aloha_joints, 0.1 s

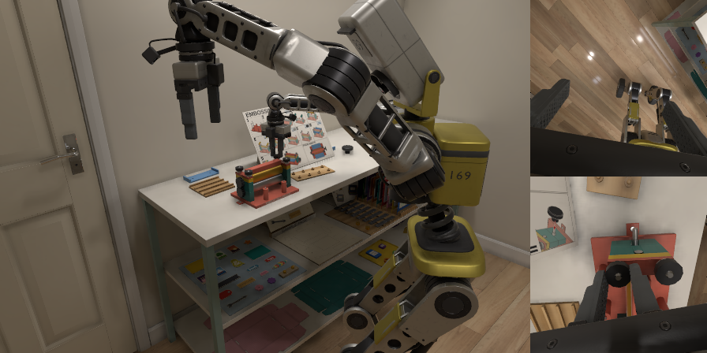R joints 82 62 -75 82 -95 97 136, 483 -398 134, 0 0 -100, -90 44 0, 27. L joints -34 146 51 58 129 -112 16, 458 316 442, 0 0 -100, 0 -100 0, 110. Torso joints 369. Base. Camera 157 985 622, 24 -89 -38, -97 -25 -5
[-0.587, 2.554, 0.896, 1.012, 2.249, -1.960, 0.282, 1.00, 1.436, 1.080, -1.309, 1.436, -1.651, 1.698, 2.368, 0.24, 0.369, 0.000, 0.000, 0.000]

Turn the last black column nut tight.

[-0.587, 2.554, 0.896, 1.012, 2.248, -1.960, 0.282, 1.00, 1.435, 1.080, -1.307, 1.437, -1.651, 1.698, 2.408, 0.15, 0.369, 0.000, 0.000, 0.000]
